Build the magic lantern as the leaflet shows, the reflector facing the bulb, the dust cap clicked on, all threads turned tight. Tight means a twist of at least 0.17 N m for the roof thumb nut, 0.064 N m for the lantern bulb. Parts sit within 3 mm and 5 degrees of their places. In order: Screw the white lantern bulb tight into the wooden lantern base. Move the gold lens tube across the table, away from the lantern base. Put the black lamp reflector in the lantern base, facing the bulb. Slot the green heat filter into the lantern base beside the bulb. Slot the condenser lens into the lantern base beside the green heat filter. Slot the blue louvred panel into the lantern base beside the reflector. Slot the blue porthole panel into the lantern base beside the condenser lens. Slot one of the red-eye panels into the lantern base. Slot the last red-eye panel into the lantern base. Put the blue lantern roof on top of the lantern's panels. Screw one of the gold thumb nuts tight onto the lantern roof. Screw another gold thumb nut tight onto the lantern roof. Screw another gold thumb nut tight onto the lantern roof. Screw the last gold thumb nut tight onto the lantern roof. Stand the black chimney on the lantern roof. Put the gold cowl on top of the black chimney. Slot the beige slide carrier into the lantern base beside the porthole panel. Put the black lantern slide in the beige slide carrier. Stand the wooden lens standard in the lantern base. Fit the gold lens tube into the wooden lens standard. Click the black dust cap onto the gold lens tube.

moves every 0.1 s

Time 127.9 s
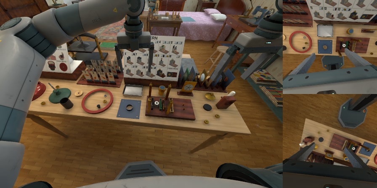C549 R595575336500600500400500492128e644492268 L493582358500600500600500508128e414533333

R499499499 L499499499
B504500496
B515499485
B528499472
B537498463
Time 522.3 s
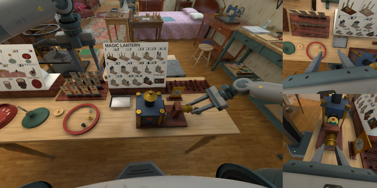C549 R575636336430571497496500600045e662554270 L435581359500600500597500526067e369533309

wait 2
R485499499
R472499498
R466499498
R470499498
R481499498
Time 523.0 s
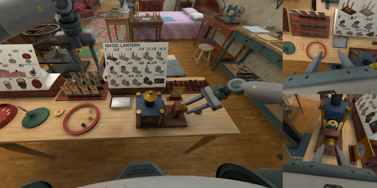C549 R566637335430571497496500600045e661553275 L435581359500600500597500526067e369533309

R490499498
hold
hold
hold
hold
R499499499500499500513
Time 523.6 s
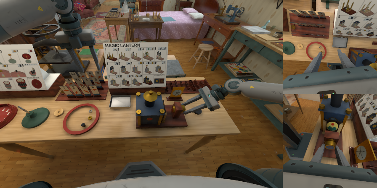C549 R564637335430571497496500600045e660553276 L435581359500600500597500526067e369533309

hold
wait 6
R500499499
hold
hold
R511487499
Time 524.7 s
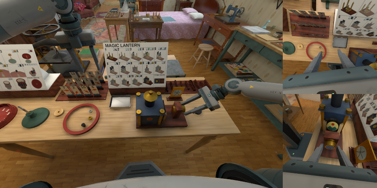C549 R564637335430571497496500600058e660553277 L435581359500600500597500526067e369533309

R523477499500499499500
R533470499501494495500
R536473499501487491500
R531483499502480486500
R525493500503476483500e490484527
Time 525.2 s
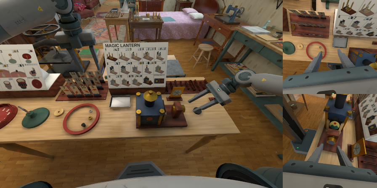C549 R574629335434575493488500599058e662552273 L435580359500600500597500526067e369533309

R519501500505473481500
R517505500506472480520
R516506501508471480500
R516506502510471481500
R516506503512470482500
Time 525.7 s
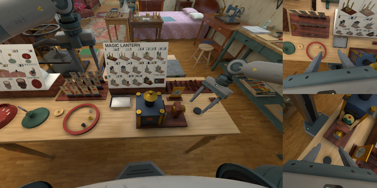C549 R583630336463590479450499587078e657546284 L435581359500600500597500526067e369533309

R517506504513470482500
R517506505515469483500
R516506507517469484500e494492510
R516505508519468485500e497494504
R515505509520467486500e501497498
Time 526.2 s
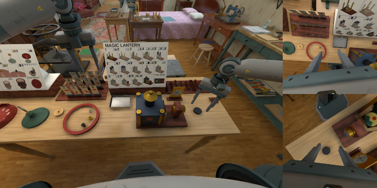C549 R590633338491599490419499558078e655543288 L435580359500600500597500526067e369533309

R515504509521467488500e505503490
R513504510522467490500e509505483
R512503510523467493500
R510503510523467495500
R509505509523468497500e518523457
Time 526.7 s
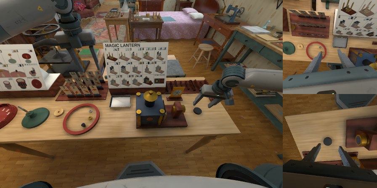C549 R595635342502598519401499516078e659546280 L436581359500600500597500526067e369533309

R508507509522470499500
R507515508522471501500
R506522508521472502500
R504530505516478502500
R502534502511485502500
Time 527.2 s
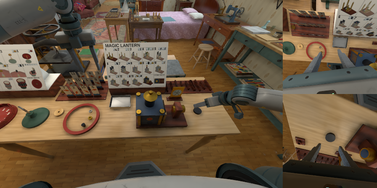C549 R598642346489589544403500477078e664554262 L435581359500600500597500526067e369533309

R500526500
R500515499
hold
hold
hold
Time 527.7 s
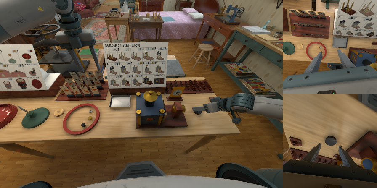C549 R598649346485587548405500470078e665555261 L435581359500600500597500525067e369533309

hold
hold
R499506499
R499513498
R499518498
R500519498e497505510
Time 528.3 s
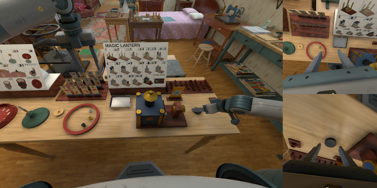C549 R598652346485587548404500470078e664556263 L435581359500600500597500526067e369533309

R499513498e498505506
R499507498
hold
hold
hold
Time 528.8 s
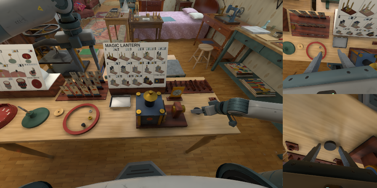C549 R598655346485587548404500470078e664557264 L435580359500600500597500526067e369533309

R500499499500500500460
R500499499500500500460
R500499499500500500460
R499499499500500499490
R499499499500500499490
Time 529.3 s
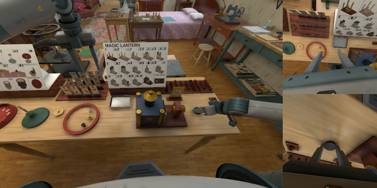C549 R598655346485587548404500470052e664557264 L435581359500600500597500526067e369533309

R499499499500500500490
hold
hold
hold
hold
hold
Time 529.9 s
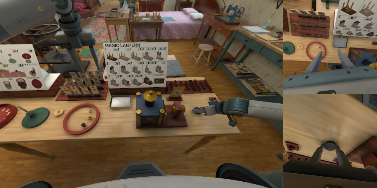C549 R598655346485587548404500470052e664557264 L435581359500600500597500526067e369533309

R499483499499502499500
R498468498497505499500
R497459496491512498500
R495461494485518497500
R492470491480523497500
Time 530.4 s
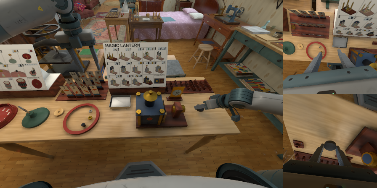C549 R597644345492591540401499484052e664555265 L435580359500600500597500526067e369533310

R491480490477526497500
R489488489475527499500
R489492488475528501500
R487493488475529503500
R486493487475529505500
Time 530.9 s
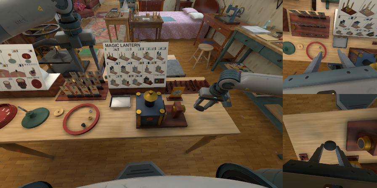C549 R594640341501599513401499517052e658552282 L435581359500600500597500526067e369533309

R484493488475529507500e484492532
R483494489476529509500
R483494490477529511500
R483493491479529513500
R483492491480528514500
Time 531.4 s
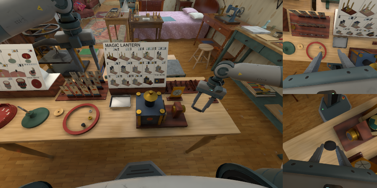C549 R587638337485597480418500558052e654550291 L435580359500600500597500526067e370533309

R482492492482527515500
R482492493484526516500
R482492495485526517500
R482492496487526518500
R483492497488526519500
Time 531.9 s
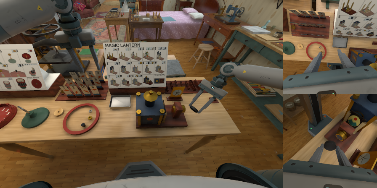C549 R581635335459586470441500581052e656553288 L435580359500600500597500526067e369533309

R483492498490525519500
R484491499491525519500
R483491499492524519500
R484492500494524520500
R485494500495523520500
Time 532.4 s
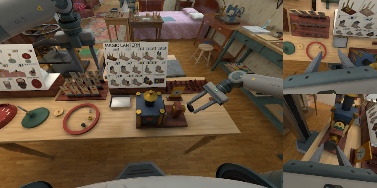C549 R574632335427566481474500597052e660557278 L435580359500600500597500526067e369533309

R486497501497523520500
R489506501498519516500
R492514501499515512500
R495514501499509507500
hold
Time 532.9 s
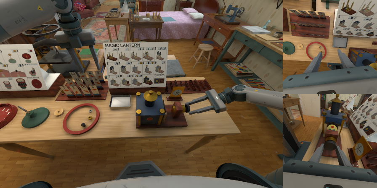C549 R570636335414550496496500600052e662560271 L435580359500600500597500526067e369533309

hold
R499500499
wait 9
R498498499
Re499498504
hold
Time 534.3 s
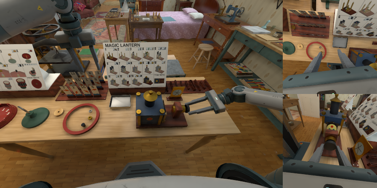C549 R570636335414550497497500600052e662560271 L435580359500600500597500526067e369533309

hold
hold
hold
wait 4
R495499499
R491498498
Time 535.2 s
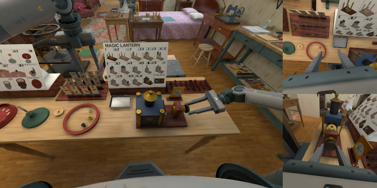C549 R570636336413550497497500600052e662560271 L435581359500600500597500526067e369533309

R488498498
R488498498
R491499499
hold
hold
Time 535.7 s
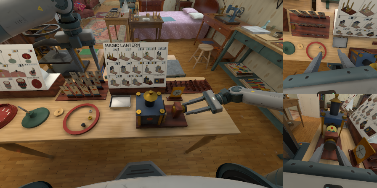C549 R566636335414550497497500600052e661560273 L435581359500600500597500526067e369533309

hold
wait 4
R496499499
R494498499
R491498499
R491499499
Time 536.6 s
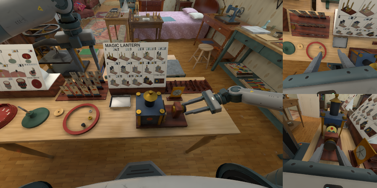C549 R565636335414550497497500600052e661560273 L435581359500600500597500526067e369533309

R490499499
R489499499
R489500498
hold
hold
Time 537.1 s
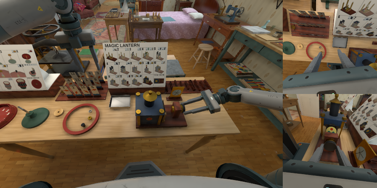C549 R563636336413550498497500600052e661560274 L435581359500600500597500525067e369533309

hold
R493501498
hold
R494501498
R497501498
R501501499
